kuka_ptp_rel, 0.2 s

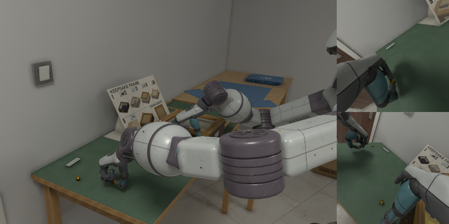R joints 84 14 -53 109 29 -97 45, 714 114 98, 0 1 -100, 95 31 0, 83, tips 22 -13 152, 22 126 154, 8 55 93. L joints 124 67 -109 93 64 -42 43, 818 471 21, 1 0 -100, -100 -5 -1, 3, tips 24 -41 133, 27 -73 135, 9 -56 78. Torso joints 371. Base. Camera 200 1128 637, 48 -81 -34, -85 -52 3

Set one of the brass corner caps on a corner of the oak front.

R: PTP_REL {A1 -0.38, A2 0.11, A3 -0.19, A4 -0.09, A5 -0.31, A6 0.44, A7 -0.02}
R: GRIP(67.9)
R: SET_thumb({thumb_x 0.9, thumb_y 6.8, thumb_z -0.7})
R: SET_index({index_x 0.8, index_y -7.3, index_z -0.9})
L: GRIP(0.1)
